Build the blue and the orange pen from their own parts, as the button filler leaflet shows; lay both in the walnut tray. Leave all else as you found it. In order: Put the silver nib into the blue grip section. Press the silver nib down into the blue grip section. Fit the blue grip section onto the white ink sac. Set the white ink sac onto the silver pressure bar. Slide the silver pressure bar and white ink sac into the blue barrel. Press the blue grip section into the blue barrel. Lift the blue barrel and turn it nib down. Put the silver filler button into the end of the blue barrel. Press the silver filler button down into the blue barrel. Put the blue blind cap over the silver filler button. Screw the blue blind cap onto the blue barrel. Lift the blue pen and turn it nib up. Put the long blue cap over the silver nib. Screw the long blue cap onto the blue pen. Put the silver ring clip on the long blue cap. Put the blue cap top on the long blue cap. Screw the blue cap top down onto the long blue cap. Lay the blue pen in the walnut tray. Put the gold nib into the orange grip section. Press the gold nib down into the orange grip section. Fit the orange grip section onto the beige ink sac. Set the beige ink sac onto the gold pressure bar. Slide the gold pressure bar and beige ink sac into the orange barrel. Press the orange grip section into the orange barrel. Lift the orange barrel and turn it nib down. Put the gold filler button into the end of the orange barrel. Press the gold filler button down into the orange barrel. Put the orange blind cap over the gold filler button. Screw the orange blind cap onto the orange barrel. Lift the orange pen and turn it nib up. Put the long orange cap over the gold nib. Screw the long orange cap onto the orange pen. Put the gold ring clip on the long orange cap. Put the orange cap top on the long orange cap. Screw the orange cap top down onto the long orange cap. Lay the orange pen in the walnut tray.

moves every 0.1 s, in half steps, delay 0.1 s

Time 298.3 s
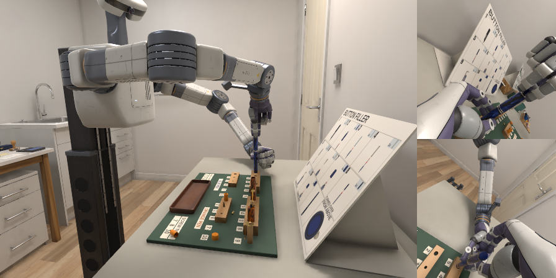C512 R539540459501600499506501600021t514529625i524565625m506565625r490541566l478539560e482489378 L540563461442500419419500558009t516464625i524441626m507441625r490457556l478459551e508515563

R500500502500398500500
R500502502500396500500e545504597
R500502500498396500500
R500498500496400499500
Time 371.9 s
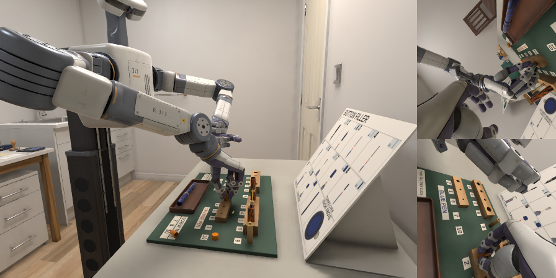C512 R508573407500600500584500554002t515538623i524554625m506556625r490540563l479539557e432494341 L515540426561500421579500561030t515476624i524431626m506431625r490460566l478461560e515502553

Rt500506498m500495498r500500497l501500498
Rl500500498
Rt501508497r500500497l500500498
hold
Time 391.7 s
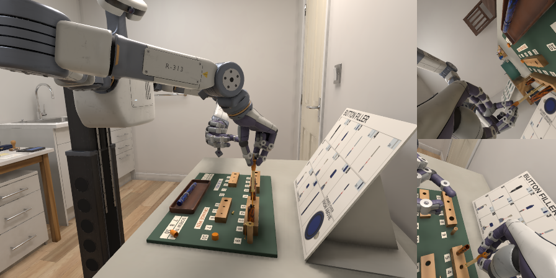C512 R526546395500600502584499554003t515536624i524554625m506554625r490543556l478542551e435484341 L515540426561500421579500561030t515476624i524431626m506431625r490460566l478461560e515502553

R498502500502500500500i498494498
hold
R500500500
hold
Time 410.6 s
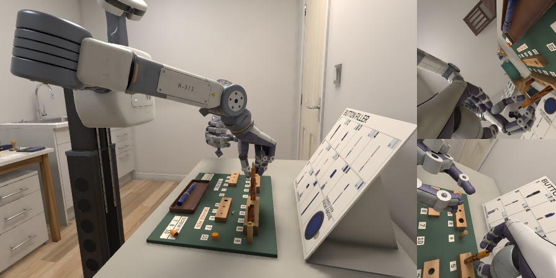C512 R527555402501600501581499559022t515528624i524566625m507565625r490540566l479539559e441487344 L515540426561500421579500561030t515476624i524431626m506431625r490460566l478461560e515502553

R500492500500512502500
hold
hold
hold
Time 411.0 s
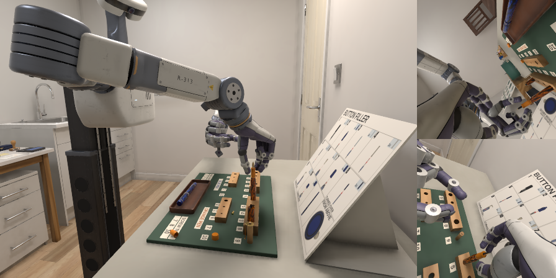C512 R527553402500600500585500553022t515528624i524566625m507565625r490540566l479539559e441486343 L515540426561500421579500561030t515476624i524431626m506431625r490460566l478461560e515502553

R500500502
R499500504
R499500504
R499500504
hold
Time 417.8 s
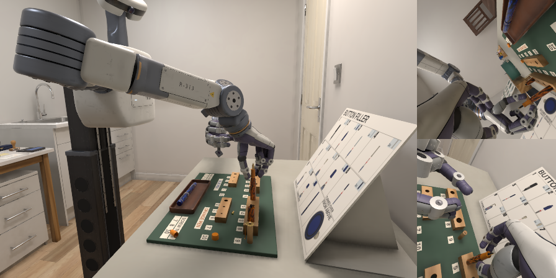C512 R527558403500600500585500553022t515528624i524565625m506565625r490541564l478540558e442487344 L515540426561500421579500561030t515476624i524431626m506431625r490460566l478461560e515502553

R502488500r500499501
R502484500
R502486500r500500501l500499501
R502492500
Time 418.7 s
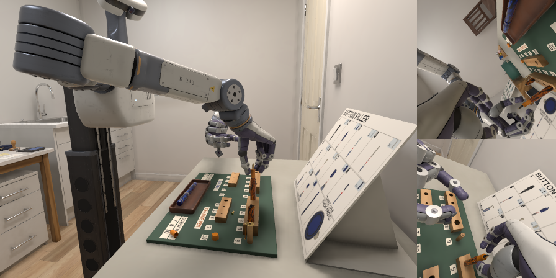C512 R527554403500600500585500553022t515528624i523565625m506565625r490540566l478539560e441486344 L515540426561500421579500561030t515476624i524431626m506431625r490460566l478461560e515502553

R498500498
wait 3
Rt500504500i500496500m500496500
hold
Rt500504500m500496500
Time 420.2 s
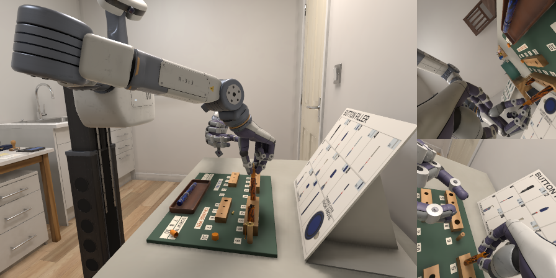C512 R527554403500600500585500553006t515535625i524556626m506556626r490540566l478539560e441486344 L515540426561500421579500561030t515476624i524431626m506431625r490460566l478461560e515502553

Rt502519493i498495497m499494496
Ri498494497m499493496r500500497l501501497
Rt501515495i498492497m500493497r500500497
Rt501514495l500500498
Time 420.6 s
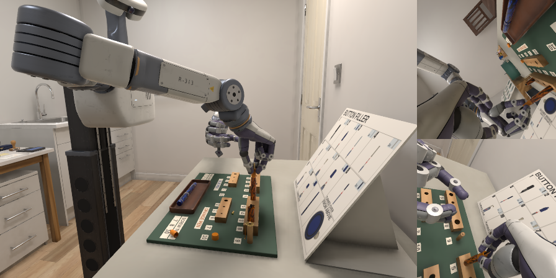C512 R527554403500600500585500553002t516539623i523557625m506555624r490540563l479540557e441486344 L515540426561500421579500561030t515476624i524431626m506431625r490460566l478461560e515502553

Rr500500497l500500498
Rl500500498
R500502500
R500506500r500501497l500501498
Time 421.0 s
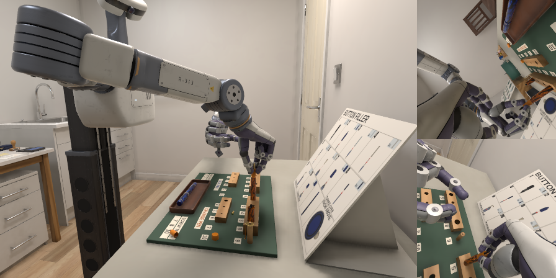C512 R527554403500600500585500553003t515539624i523557625m506555625r490540560l479540554e441486344 L515540426561500421579500561030t515476624i524431626m506431625r490460566l478461560e515502553

R500512500
R498518500
R498526498r500501498l500501498
R498532498
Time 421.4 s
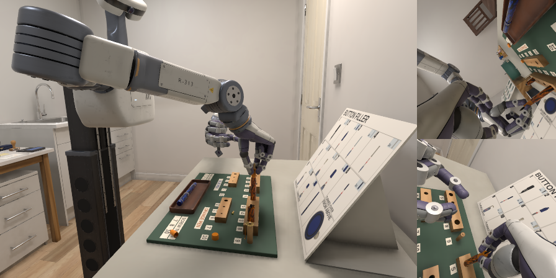C512 R527555403501600500585499553002t515539624i523556625m506555624r490541557l478541553e441487344 L515539427561500421579500561030t515476624i524431626m506431625r490460566l478461560e515502553

R498534498
R496534497r499501499
R496534497
hold
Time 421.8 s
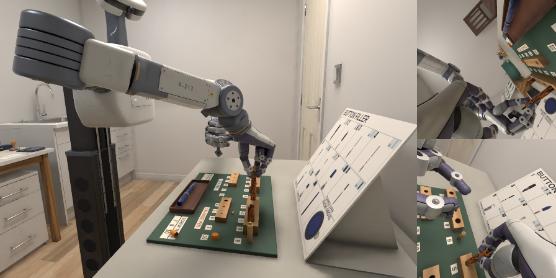C512 R527557403502600501585498553002t515539624i523556625m506555624r490542556l478542551e442488344 L514540427561500421579500561030t515476624i524431626m506431625r490460566l478461560e515502553

hold
R496528497
R496530497
R496532497
R496534497
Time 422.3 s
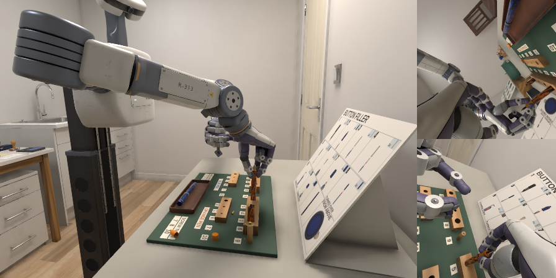C512 R527558403502600501585498553002t515538624i523556625m506554624r490543556l478542551e442488344 L514539427561500421579500561030t515476624i524431626m506431625r490460566l478461560e515502553

hold
hold
R494522497
R494514497t501515495i499495498m500496499
R496506497t501514495
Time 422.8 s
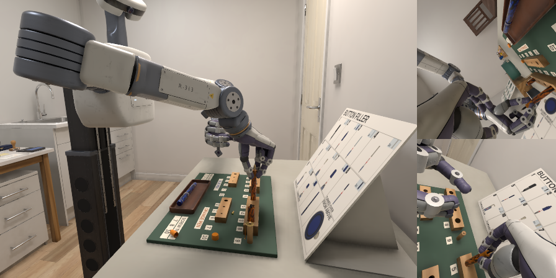C512 R527558403502600500585498553002t515537624i523555625m506554623r490543556l478542551e442488344 L514539427561500421579500561030t515476624i524431626m506431625r490460566l478461560e515502553

R498500498t501513496e502492500
R498500500t501512496
hold
Rt501511496
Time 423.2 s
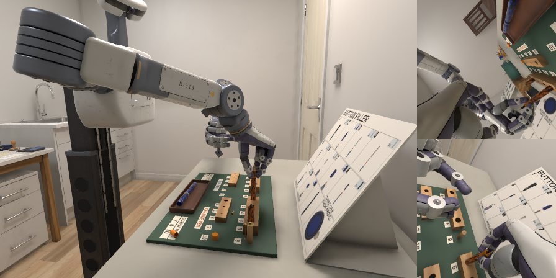C512 R527557403500600500585499553003t516538624i523556625m506555624r490543556l478542551e442487344 L515540426561500421579500561030t515476624i524431626m506431625r490460566l478461560e515502553

hold
hold
R500494500 L503502494500504500500
R500484500 L507506491500506500500
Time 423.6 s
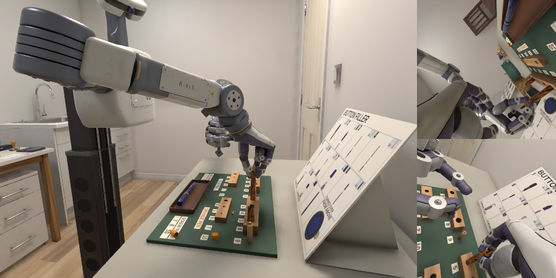C512 R527557403500600500585500553003t516538624i523556625m506555624r490543556l478542551e442487344 L515540426561500420580500561030t515476624i524431626m506431625r490460566l478461560e515502553

R502470500t500510497 L512506484500510500500
R502458500i499495498 L515508480500512502500
R500444498 L516508476500512500500
R500434498502498498500t500510497 L516508476500514500500
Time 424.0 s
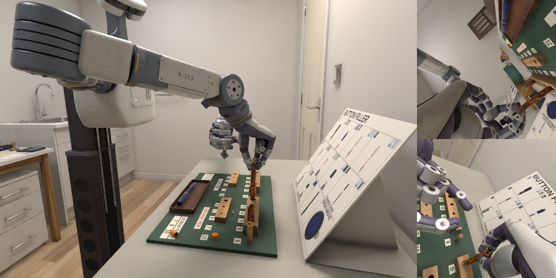C512 R527550403500600500585500553003t516538624i524556625m506555624r490543556l478542551e441485344 L517541423554500416584500554030t515476624i524431626m506431625r490460566l478461560e517500549

R500428498504498499500 L515508478500514500500
R499426496504500499500e484472496 L515510478500514500500
R499438496 L515510478500512500500
R500456498502500498500 L518508476500512500500
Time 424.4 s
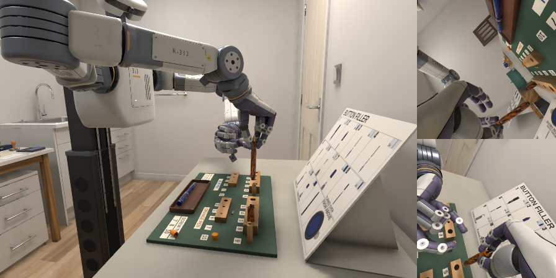C512 R527534402502600503584497554003t516538624i524557625m506555624r490543556l478542551e438480343 L521543417545500411589500545030t515476624i524431626m506431625r490460566l478461560e519494538

R500478500 L518508476500514502500
L515508478502514500500
L513506482502512500500
L508504487500508500500e499504482
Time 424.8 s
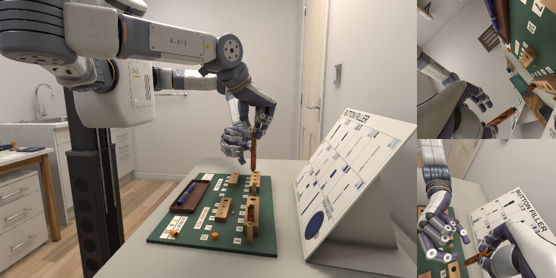C512 R527531402502600503584496554003t516538624i524557625m506555624r490543556l478542551e437479342 L523544413537500407593500537030t515476624i524431626m506431625r490460566l478461560e519491531

R500500500 L503502494
hold
L500502500
hold
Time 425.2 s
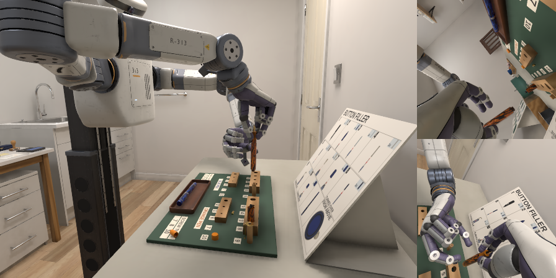C512 R527531402502600503584496554003t516538624i524557625m506555624r490543556l478542551e437479342 L524545411534500406594500534030t515476624i524431626m506431625r490460566l478461560e519492528

hold
L503500492
L506500487500500502500e499514492
L509502479499500504500e497518490
L509502477e498518486
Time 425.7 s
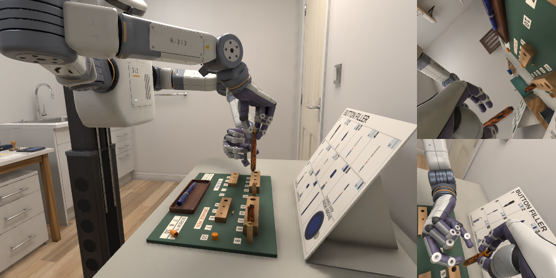C512 R527531402502600503584496554003t516538624i524557625m506555624r490543556l478542551e437479342 L524545410534500406594501534030t515476624i524431626m506431625r490460566l478461560e519493527

L507502479e498514488
L507500483e497512490
L506498487e497510493
Rt500509497i499495499m500494497 L503500490e497508495
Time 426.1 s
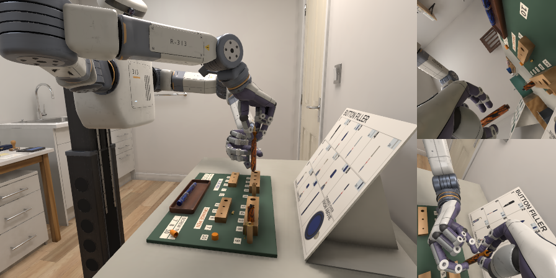C512 R527531402502600503584496554003t516538624i524557625m506555624r490543556l478542551e437479342 L526545405534501406594502534030t515476624i524431626m506431625r490460566l478461560e518497524

Le498506500
hold
hold
hold
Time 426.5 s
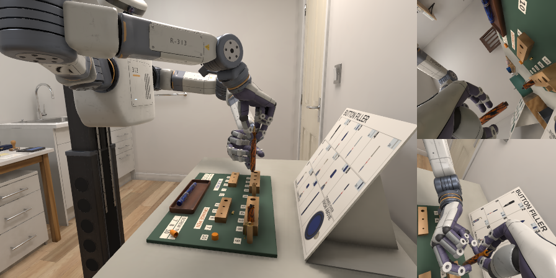C512 R527531402502600503584497554003t516538624i524557625m506554624r490543556l478542551e437479342 L527545404534501406594502534030t515476624i524431626m506431625r490460566l478461560e518498524

hold
Lt500495500i500506500m500504500
hold
Lt500495500i500506500m500504501
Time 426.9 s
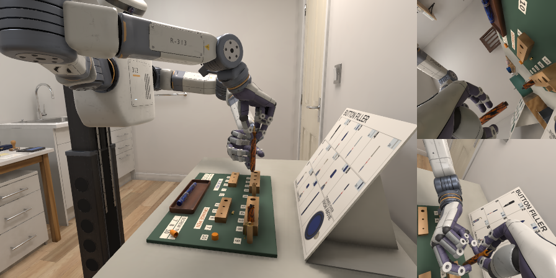C512 R527531402502600503584496554003t516538624i524557625m506554624r490543556l478542551e437479343 L527545404534501406594502534028t515475624i524432626m506432625r490460566l478461560e518498524

Lt500496500i500506500m500504500
Lt499496500i500506500m500505500
Lt499496500i500506500m500505500
Lt500496500i500501499m500505500
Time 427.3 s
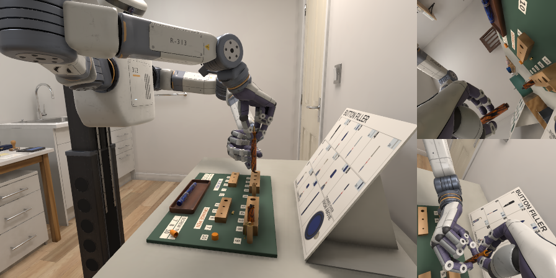C512 R527531402502600503584496554003t516538624i524557625m506554624r490543556l478542551e437479342 L527545404534501406594502534015t515469624i524440626m506437625r490460566l478461560e518497524

Rt499506498i499497499m499496498 Lt501500500m500505500
Rr500501500 Lt500499499i499503499m500501499
Lt500494498i499506499m500502498l500500499
Lt501489497i499507499m500503498r500500497l501500497
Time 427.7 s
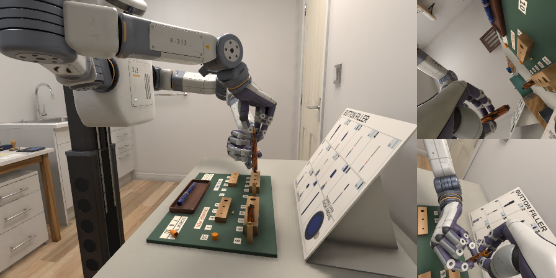C512 R527531402502600503584496554003t516537624i524557625m506554624r490543556l478542551e437479342 L527545404534501406594502534012t515468625i524441625m506441626r490460566l478461560e518498524

Lt501488497m500504498
Lr500500497l501499497
Lt501490497r500500497l501499497
Rt500507498i499496498 Li498507497
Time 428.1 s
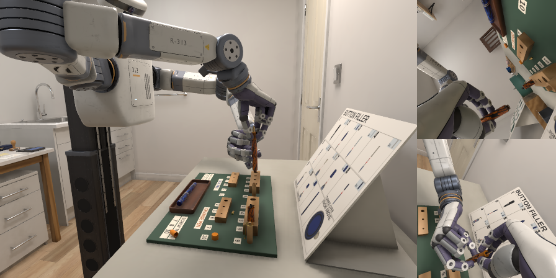C512 R527531402502600503584496554003t516537624i524557625m505554624r490543556l478542551e437479342 L527545404534501406594502534010t515466624i524442626m506441625r490460563l479461557e518497524

Lr500500497l500500498
Li499506498r500500497l500500498
Rt500508497
Rt500506498i499497499 Lr500499497l500499498
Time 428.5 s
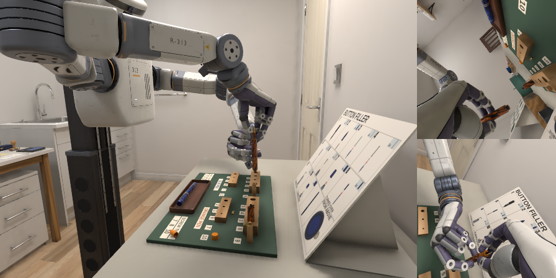C512 R527531402502600503584496554003t516537624i523556625m505554624r490543556l478542551e437479342 L527545404534501406594502534010t515467624i524443625m506441625r490460559l479460554e518497524

Rt500502500i500499500m500499500
Rt500499500i500501500m500501500
Rt500497500i500503500m500504500
Rt500495500i500505500m500505500 Lr499499499l500499499
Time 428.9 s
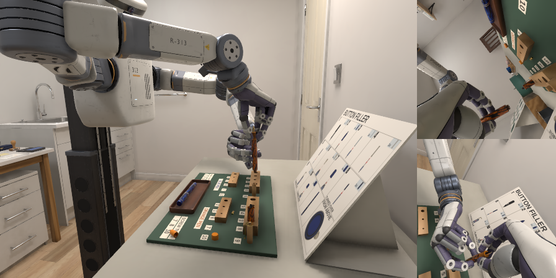C512 R527531402502600503584496554005t516536625i524557625m505554624r490543556l478542551e437479342 L527545404534501406594502534010t515467624i524443626m506441625r490459557l479459552e518497524

Rt500489500i500511500m500512501r500498504l501498502
Rt500492500r500499503l501497503
Ri500505500m501507501r500498507l500499504 Li498507498m500504499r500498499
Rt499499500r500500504l500499503
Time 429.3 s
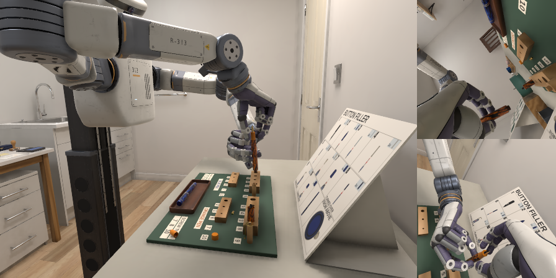C512 R527531402502600503584496554024t516527625i524567625m505565625r490542558l479540553e437479342 L527545404534501406594502534010t515467624i524443626m506441625r490458556l478458551e518497524

Rr500500503
Rr500500502l501500502
Rr500500502l501500502
Rr500500502
Rr500500502l500500502
hold
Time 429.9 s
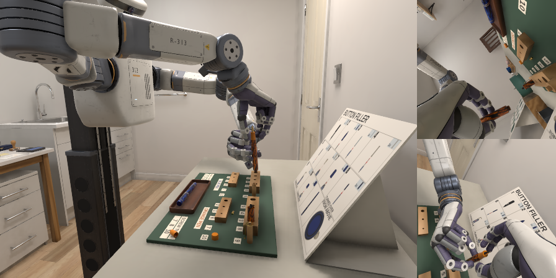C512 R527531402502600503584496554026t515526625i524568625m506567625r490541565l479539558e437479342 L527545404534501406594502534010t515467624i524443626m507441625r490457555l478458551e518498524

R500494500r500499501l500500502
R500486500r500499501
R500472500
R500462500
R500464500
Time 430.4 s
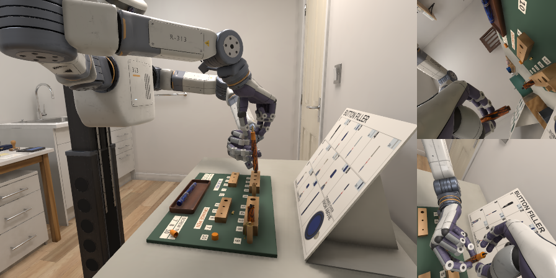C512 R527527402502600503584496554026t515526625i524568625m506567625r490540566l478539560e437477343 L527545404534501406594502534010t515467624i524443626m507441625r490457555l478458551e518498524

R500472500
R500486500
hold
R500500500
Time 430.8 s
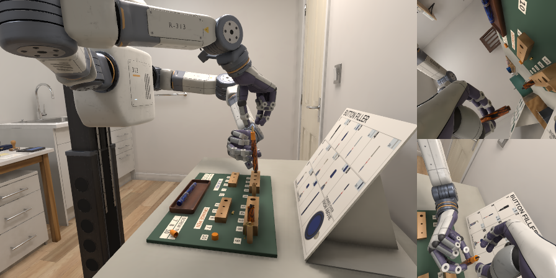C512 R527522402502600503584496554026t515526625i524568625m506567625r490540566l478539560e437476343 L527545404534500406594502534010t515467624i524443626m507441625r490457555l478458551e518498524

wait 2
Rt500496501i500505502m500497498
Rt500485502i498518503m499484486
Rt500472501i495529501m499479470
Rt500468498i495531497m499482459
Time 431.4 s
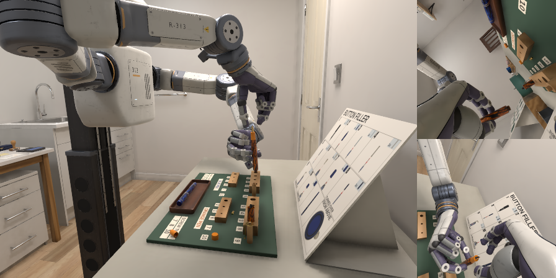C512 R527522402502600503584496554042t515512627i522586628m505551610r490540566l478539560e437476343 L527545404534501406594502534010t515467624i524443626m507441625r490457555l478458551e518498524

Rt500476496i494520495m501492466
Rm501498483
Ri497503499m501499494 Lt502490497i499507497
Rm500500497
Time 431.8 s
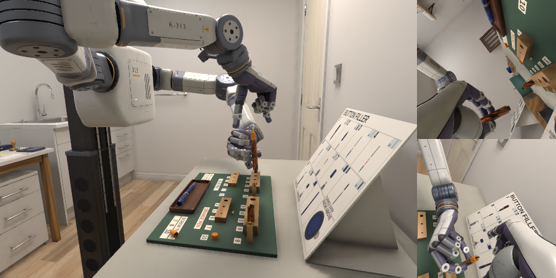C512 R527522402502600503584496554069t515489623i516602625m506543577r490540566l478539560e437476343 L527545404534501406594502534010t515467624i524443626m507441625r490457555l478458551e518498524

hold
hold
hold
R500498500500502500500t501502501i500497501
R494488497498510500500t501516501i500483500
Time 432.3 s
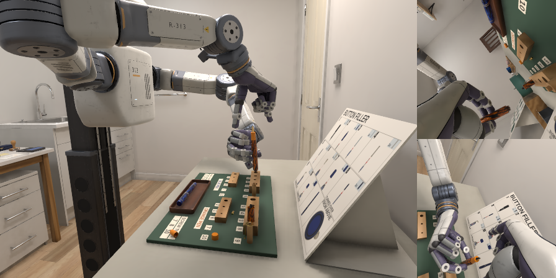C512 R527522402502600503584496553072t515488623i515606624m506543575r490540566l478539560e437476343 L527545404534501406594502534010t515467624i524443625m507441625r490457555l478458551e518498524

R489476494496520499500t500516500
R475474490494542499500t500513501i500487495 L500500502501500504500
R462484486490562499500i501487483 L499498504502500512500e501510510
R458512486488578498500i501489484 L502496512504500531500
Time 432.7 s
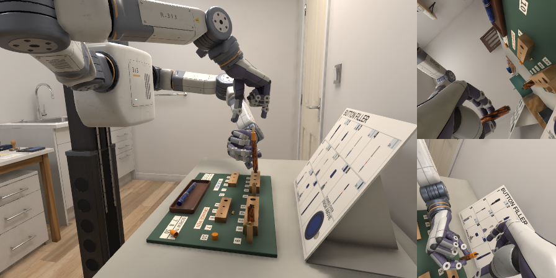C512 R523518400503600499594498534045t515504627i515586622m506543575r490540566l478539560e434474342 L527545405534502406594504534010t515467624i524443625m507441625r490457555l478458551e518497524

R462540486486588500500t500499497i501491489e519488509 L507496521507500551500e498516526
R469562488486592502500t500503493i501491497e554484520 L512496532510500572500t503490498
R479574491485592504500t500508487i500495500 L513496538512500587500
R485582494487590508500t500511483i500495500 L515494538513500593500
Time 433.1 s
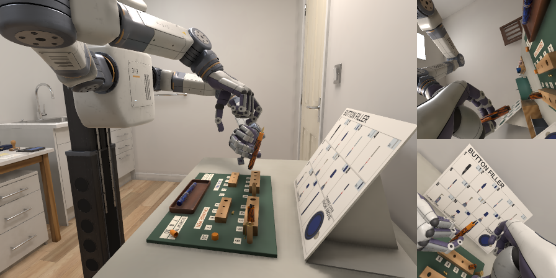C512 R515527397499599489596498472036t516507622i517572608m506543575r490540566l478539560e437472343 L528545410530521407585540536010t515467625i524443625m507441625r490457555l478458551e518500528

R489586494486592510500t501510487i501496500 L513496538513500595500
R493586495488592512500t501510493e607530560 L515498538513500595500e502494516
R492588497492592515500t501510498i500498500e596526564 L515496538511500594500e502490516
R494586497494590515500t500501499i500498499m500500499r500500499l500500499e583508569 L517498539511500593500
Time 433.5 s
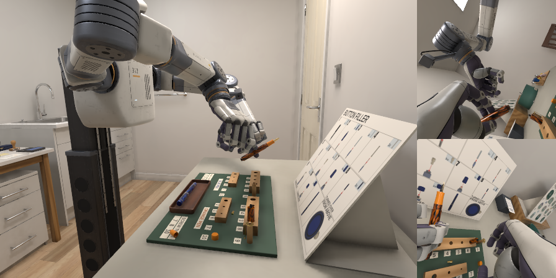C512 R512547396481598488551500414018t517522606i518567608m506543575r490540566l478539560e463477357 L530545419503544410534584542010t516467625i524443625m507441625r490457555l478458551e519497534

R497584495496588516500t500501500i499500500r500500499l501500500e571506567 L515500538513500593500e498506530
R499580496496584514500r501500500e555518554 L515502537513500593500
R499578496498574512500t501503500r500500501e539544538 L517508539513500595500e495512532
R499572496501552508500t500502500i500499500m500500501e523552524 L515514538513500595500e496514528
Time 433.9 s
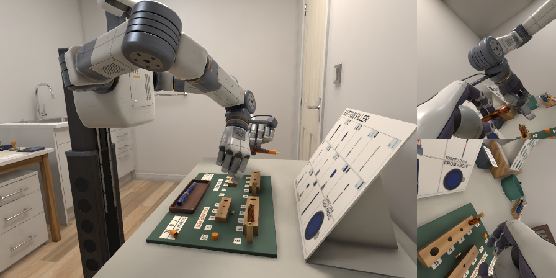C512 R511564395468595502493500400017t517523606i517567608m506543574r491540566l479539560e475482368 L532546427472543414474583550010t516467625i524443625m507441625r490457555l478458551e518499540

R499566496501532504500t500502499i500497499m500501500r499500499l500500499 L515520538513500593500e493516531
R498556498500516502500t500502500i500499500r500500499l499500500 L513526538513500593500e494518527
R500542502t500502500i500498500l500500499 L512524540513500593500e491518533
R500528500i500501501m500500501r500500501l500500501 L510526540513500591500t501489497i499506498m499502499
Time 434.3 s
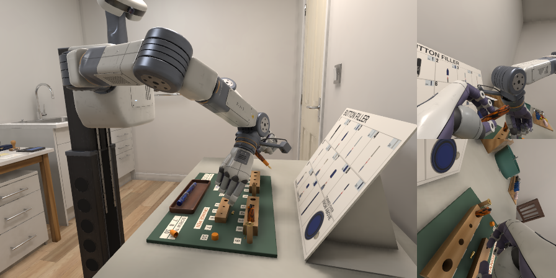C512 R511575395467594507478499403014t517526606i517566607m506544574r490540565l478539559e477489371 L534549435450526417434550556010t516467625i524443625m507441625r490457555l478458551e517501544

R500516500i500501500l501500500 L511524536512500585500e492508527
L506518525509500564500
R500502500 L504512517504500541500
L503504508503500521500
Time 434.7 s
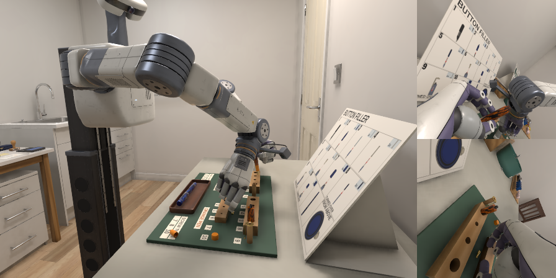C512 R511578395467594507478499402013t517527606i517567608m506544574r490540566l479539559e478491372 L536553441442503418419505558010t515467625i524443625m506441625r490457555l478458551e516503550

L501502504
hold
L500500500500500500500
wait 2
R500504500500504500500
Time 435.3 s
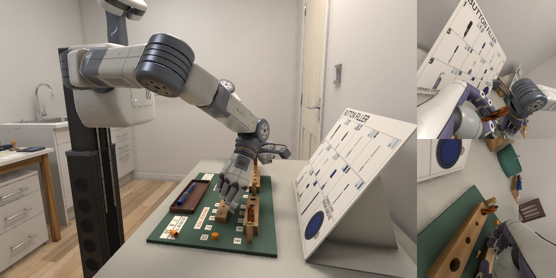C512 R511578395467594507478500402013t517527606i517567608m506544575r490540566l479539559e478491372 L536553442442500418418499558010t515467625i524443625m506441625r490457555l478458551e516503550

R500508502500506500500
R498514502500508500500
R498516502500508500500
R500516502
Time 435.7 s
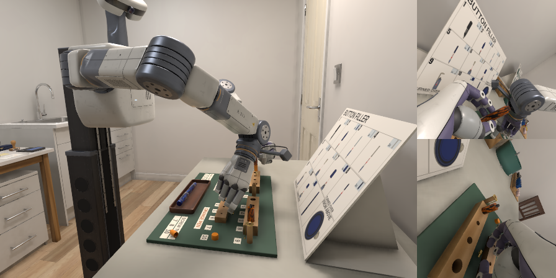C512 R511580395467594508475499403013t517527606i517567608m506544575r490540566l479539559e478492372 L536553442442500418418499558010t515467625i524443625m506441625r490457555l478458551e516503550

R500514500
R500512500
R500508500
R500504500
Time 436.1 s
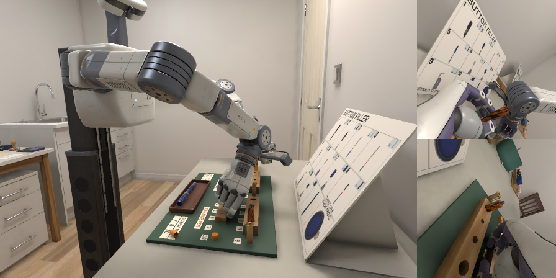C512 R511583395467594509472500404013t517527606i517567608m506544575r490540566l479539559e478494373 L536553442442500418418499558010t515467625i524443625m506441625r490457555l478458551e516503550

hold
hold
Rt500505500i500496500
Rt501505500
Ri501496500
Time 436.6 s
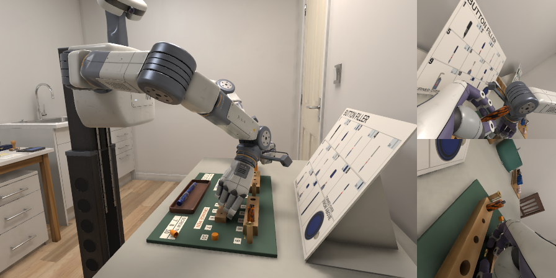C512 R511583395467594509472499404009t517530606i517565607m506544574r490540566l479539559e478495373 L536553442442500418418499558010t515467625i524443625m506441625r490457555l478458551e516503550

Ri500495500
Rt500501500
Rt500497500i501496500 L500500500
Rt500496500i501496500
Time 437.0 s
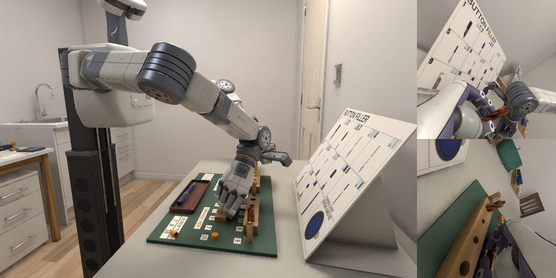C512 R511583395467594509472499404006t518532606i518562607m506544574r490540566l479539559e478495373 L536553442442500418418499558010t515467625i524443625m506441625r490457555l478458551e516503550

Ri501496500
Ri500496500
Ri500496500
Ri500496500
